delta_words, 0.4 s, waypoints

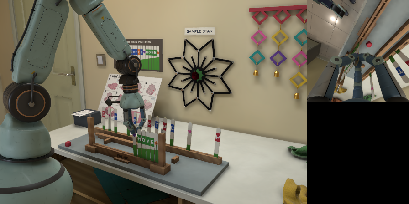R -80 363 1027, 5 100 -4, 56 1 83, 0, tips 0 -8 146, 6 4 145, -6 4 145. Base. Camera 522, 0 24 97, 100 2 0

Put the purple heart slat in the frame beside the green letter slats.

R right 3 down 10 near 2 tipaway 1 tipleft 1 open 15t500520487i482482483m518485484 B500500500
